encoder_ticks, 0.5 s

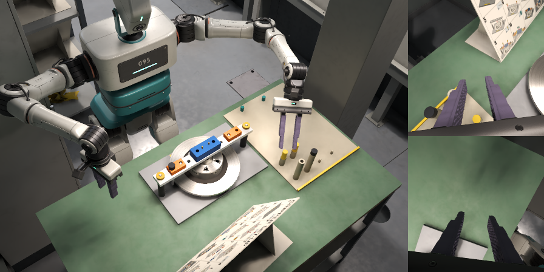R joints 134 49 -126 87 -63 91 104, 484 -331 214, 0 0 -100, -96 -28 0, 45. L joints 95 54 -84 77 -78 61 -16, 658 282 196, 52 -40 -76, -61 -79 1, 36. Torso joints 373. Base. Camera 1218 -507 1414, -49 37 -79, 56 83 3
3571,2604,612,3043,1331,3080,3226,45,3131,2667,1092,2926,1157,2745,1865,36,373,0,0,2048

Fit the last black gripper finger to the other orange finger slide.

3571,2605,612,3043,1332,3081,3226,45,3103,2600,1132,2617,1221,2809,1627,36,373,0,0,2048
